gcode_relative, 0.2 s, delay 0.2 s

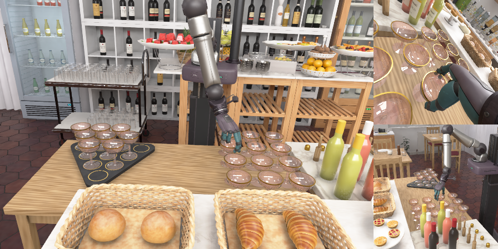R 457 173 104, 0 0 -100, 74 67 0, 77, tips 15 2 125, 24 97 126, 6 92 125, -10 40 61, -21 40 55. Base. Camera 1530 151 639, -91 -14 -39, -17 98 4

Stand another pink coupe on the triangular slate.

G91 G1 X15.3 Y-40.5 Z9.6 A0.0 B0.1 C-5.5 S62.3
M100 (little) -0.3 0.8 -1.2
